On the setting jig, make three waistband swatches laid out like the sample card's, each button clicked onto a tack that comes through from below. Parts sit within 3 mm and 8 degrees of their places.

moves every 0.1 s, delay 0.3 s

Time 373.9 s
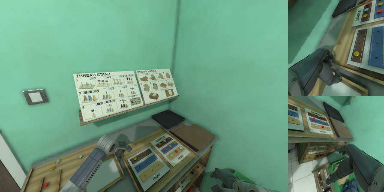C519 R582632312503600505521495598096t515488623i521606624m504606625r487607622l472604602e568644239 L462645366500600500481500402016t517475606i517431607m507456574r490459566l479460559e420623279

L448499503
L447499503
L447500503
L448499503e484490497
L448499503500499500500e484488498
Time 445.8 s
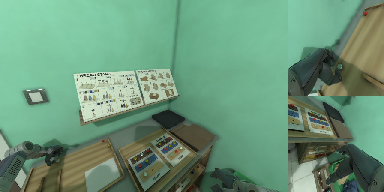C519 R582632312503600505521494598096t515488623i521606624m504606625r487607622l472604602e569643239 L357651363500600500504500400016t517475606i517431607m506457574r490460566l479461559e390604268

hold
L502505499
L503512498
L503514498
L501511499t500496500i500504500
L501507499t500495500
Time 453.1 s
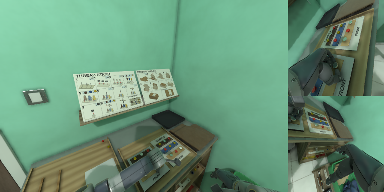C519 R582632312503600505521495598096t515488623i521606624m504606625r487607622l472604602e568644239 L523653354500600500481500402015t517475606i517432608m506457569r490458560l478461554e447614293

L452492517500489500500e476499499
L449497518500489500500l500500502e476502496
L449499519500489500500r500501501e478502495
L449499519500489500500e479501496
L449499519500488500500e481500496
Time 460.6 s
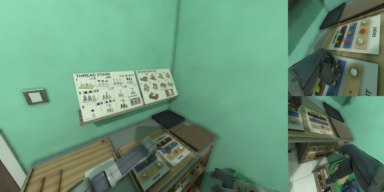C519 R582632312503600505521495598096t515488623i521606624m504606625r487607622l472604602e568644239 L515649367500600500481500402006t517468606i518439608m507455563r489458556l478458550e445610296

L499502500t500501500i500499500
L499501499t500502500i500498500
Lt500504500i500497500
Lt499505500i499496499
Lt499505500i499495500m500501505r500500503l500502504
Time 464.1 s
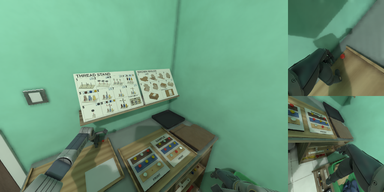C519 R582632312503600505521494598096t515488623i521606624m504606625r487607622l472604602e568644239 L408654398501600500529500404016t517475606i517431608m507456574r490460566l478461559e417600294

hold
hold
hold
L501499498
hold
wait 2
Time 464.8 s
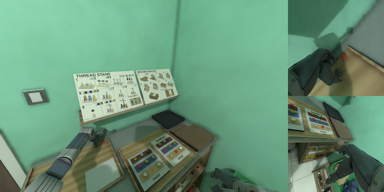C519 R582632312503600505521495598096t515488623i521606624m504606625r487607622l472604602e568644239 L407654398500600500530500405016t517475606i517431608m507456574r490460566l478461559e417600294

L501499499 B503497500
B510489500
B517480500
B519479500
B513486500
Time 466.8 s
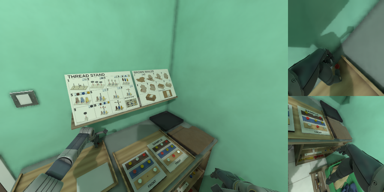C519 R582632312503600505521495598096t515488623i521606624m504606625r487607622l472604602e568644239 L408655398500600500530500405016t517475606i517431608m507456574r490460566l478461559e417600294

L500502499i501505500
L500500499i500505500
Li500505500
Li500503500
Lt499500499i500502499m500500499
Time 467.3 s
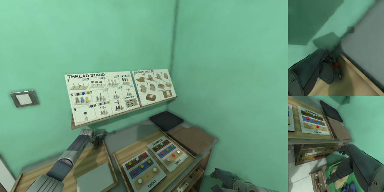C519 R582632312503600505521494598096t515488623i521606624m504606625r487607622l472604602e568644239 L407658398500600500530500405009t518470606i518436608m507456574r490460566l478461559e417601294

Lt500496498i501504498m500500497r500500497l501500498
Lt500494497i501506496
L500499498i501505497m500500497r500500497l501500497
L501492498500501500500t500494498i501507497m500500497r500500497
L503485497500502500500t500497499i501505498m500500497l501500498
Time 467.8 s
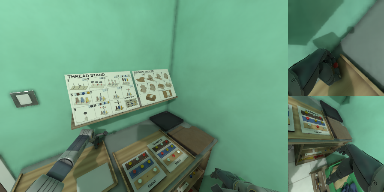C519 R582632312503600505521495598096t515488623i521606624m504606625r487607622l472604602e568644239 L407658398500600500530500405007t518470606i518439608m507456572r490460564l479461558e417601294

L514487491500503500500t500499500i500504499m500500497r500500497l500500498
L526494483500505500500m500500497l500500498
L535495478500506500500m500500497r500499498l500499498
L541493475500506500500t500498499i501506498r500499498
L544491473500506500500t500497498i501506497m500499498l500499498e497516486
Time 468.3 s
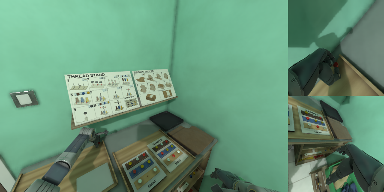C519 R582632312503600505521495598096t515488623i521606624m504606625r487607622l472604602e568644239 L412654395500600500526500403006t518468606i518439608m507456568r490460560l479461555e415603292

L544489473500506500500t500496498i501507497m500499498r500499498e499513489
L544489473499506500500l500499498e502511492
L545490473499505499500t500495497i501508496m500500499e504510495
L545489473500505499500m500500499r500499499e506509496
L544489473500506500500e507507498
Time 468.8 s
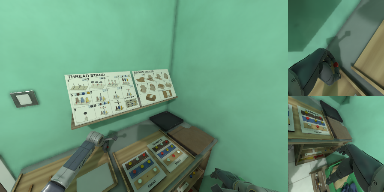C519 R582632312503600505521495598096t515488623i521606624m504606625r487607622l472604602e568644239 L435649381500600501515501401006t518468606i518439608m507455564r490459558l478459552e412614283

L544492474499506500500r500499499e509505500
L544494474499506500500e510505502
L544497473499506500500t500497498i501507497e511505502
L544499473500506500500t500496498e513505502
L544499473500506500500e514505502
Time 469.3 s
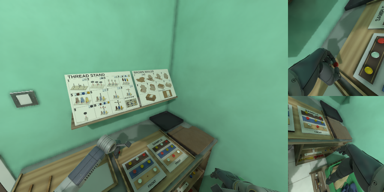C519 R582632312503600505521495598096t515488623i521606624m504606625r487607622l472604602e568644239 L460644366500600500504500400005t518468606i518439608m507455563r490458556l478459551e415619280

L544500473500506500500t500497499i501506497e515504504
L544500473499506499500t500498499e516502506
L543500474499506499500t500499499i501505498
L541501475500506500500t500499499i501504498m500500501
L538504476500506500500m500500502r500500501l500500501
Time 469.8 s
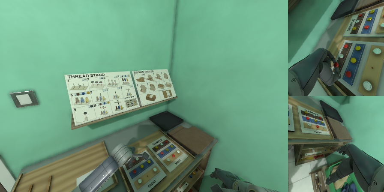C519 R582632312503600505521495598096t515488623i521606624m504606625r487607622l472604602e568644239 L485644352500600500493500400006t518468606i518439608m507455563r490457556l478459551e423622281

L527509483500505500500r500500502l501500502
L515513490500504500500m500501502
L505509495
L500502498500501499500l500501501
hold
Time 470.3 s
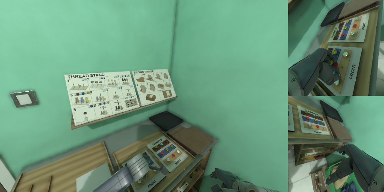C519 R582632313503600505521495598096t515488623i521606624m504606625r487607622l472604602e568644239 L504647340499600500482500402006t518468606i518439608m507455565r490458558l479459552e432623284

hold
hold
hold
L499500500
L498500500
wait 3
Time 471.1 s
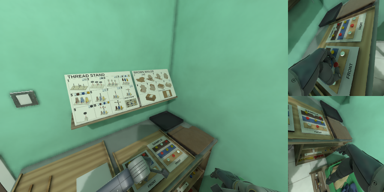C519 R582632312503600505521495598096t515488623i521606624m504606625r487607622l472604602e568644239 L505649339500600500481500402006t518468606i518439608m507456566r490458558l478460553e432624282

L500504499
L500508499
L499509499
L499508499t500499499i501503498
L500505499t500499500i500501500e498499500
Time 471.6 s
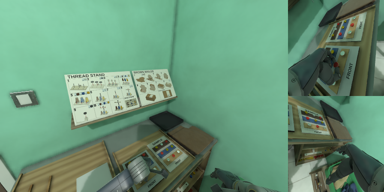C519 R582632312503600505521495598096t515488623i521606624m504606625r487607622l472604602e568644239 L504650340500600500481500402006t518468606i518439608m507456566r490458558l478460553e432625282

L500502499t500501500i500499500
Lt500502500i500498500
Lt500504500i500497500
Lt500505500i500496500
Lt499505500i499495500m500500504r500502503l500501502
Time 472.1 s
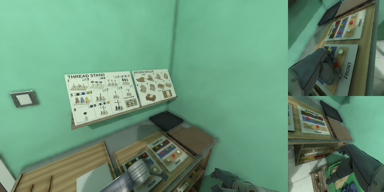C519 R582632312503600505521495598096t515488623i521606624m504606625r487607622l472604602e568644239 L504653340500600500481500402007t518469607i518438609m507456566r490458558l478460553e431626281

Lt499502500i499496499m500500506r500502504l501502503
Li499498499m500500506r500501502l501502503
L499494499m500500504r500500502l501501502
L499488499r500500502l500500502
L500483499m499500502
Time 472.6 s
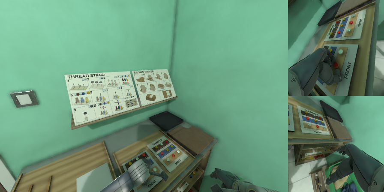C519 R582632312503600505521495598096t515488623i521606624m504606625r487607622l472604602e568644239 L504653340500600500481500402016t517475607i517432608m507456570r490459561l479461556e431626281

L500482499r500500502
L499488499m500500501r500500502l500500501
Ll500500501
Lr500500502
Ll500499501
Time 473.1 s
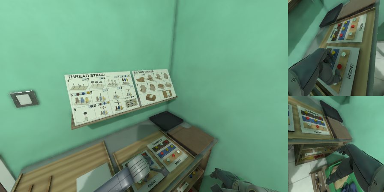C519 R582632312503600505521495598096t515488623i521606624m504606625r487607622l472604602e568644239 L504646340500600500481500402016t517475607i517431608m506456574r490459564l479462558e432624283

hold
Lt513493503i499491505m499500505r500501501
L500499499t536476500i500469510m498489532r499500517l501502505
Lt546458489i502446502m497446551r496473548l497493529
Lt535445474i508441486m498403528r493421545l486457544
Lt505444467i508459480m500404492r493403514l478424523
Lt490461474i508481486r496425483l484431499
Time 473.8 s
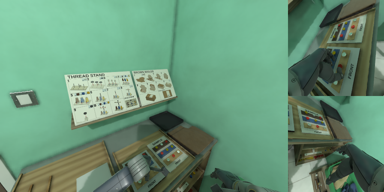C519 R582632312503600505521495598096t515488623i521606624m504606625r487607622l472604602e568644239 L504646340500600500481500402014t533467610i516419614m506456585r490461571l479461561e432623284

Lt494482485i504496496m501489492r500476488l495465488
Lt496497499i498511511m500507506r500497497l499489492
Lt497514510i491539526m499547521r501525514l500504503
Lt487529515i490570527m500588500r503567510l506536513
Lt476541509i495574514m502588467r506590476l516570496
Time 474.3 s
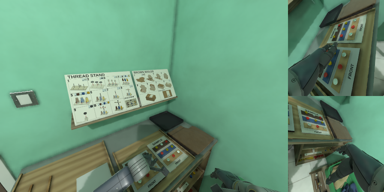C519 R582632312503600505521495598096t515488623i521606624m504606625r487607622l472604602e568644239 L505646340500600500481500402029t560398574i526358599m504350605r483361603l459386593e432623284

Lt468542497i500554500m503554453r506568452l517566466
Li502526496r503528454l505537457
Lt486515494i501510497r501504479l505509475
Lt496504498i500504499m500501494r500500492l503500494
L499499499t498502499m500500495l501500496
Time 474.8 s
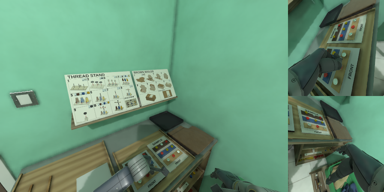C519 R582632312503600505521495598096t515488623i521606624m504606625r487607622l472604602e568644239 L505646340500600500481500402000t536438587i516442627m506453589r489456589l472453588e432623284

L499495498502498500500t498503499i500498501r500500499
L499491497505496499500t498502499i500501500
L500493495509494497500t499502499
L500498494512491496500
L500500494513490496500
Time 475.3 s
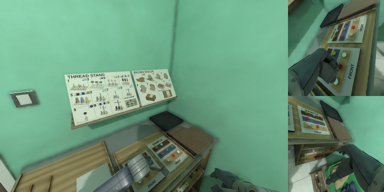C519 R582632312503600505521495598096t515488623i521606624m504606625r487607622l472604602e568644239 L504645340500600501482501402000t522454581i517451625m506456574r490460566l477462560e432623284

L500500495513490496500
L500500495512490496500e501509489
L500500495511491496500
L500500497508495498500
hold
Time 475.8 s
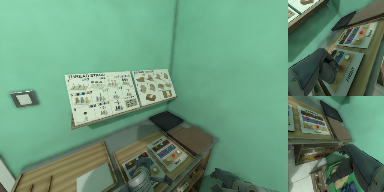C519 R582632313503600505521495598096t515488623i521606624m504606625r487607622l472604602e568644239 L505644338505597523499523403000t521456580i517452625m506456574r490460566l477462559e432629277

L499499499500500500500
hold
L499501499
L499506498
L499511498
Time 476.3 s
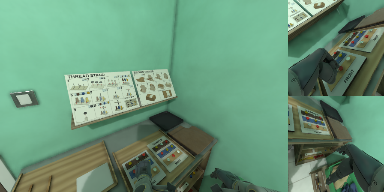C519 R582632313503600505521495598096t515488623i521606624m504606625r487607622l472604602e568644239 L505643337506594534508533406000t521456580i517452625m506456574r490460566l477462559e432631274

L499511498
L499509497
L500509497
L500512497
Li500502499
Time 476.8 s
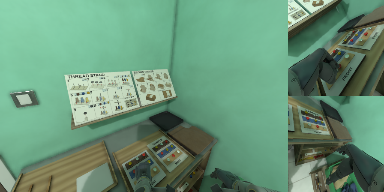C519 R582632313503600505521495598096t515488623i521606624m504606625r487607622l472604602e568644239 L505647337506594534508533406000t521456580i517452625m506456574r490460566l477462559e432633271

L499511499
hold
Li501507498
L499510499i501508497
L499503500i501507498
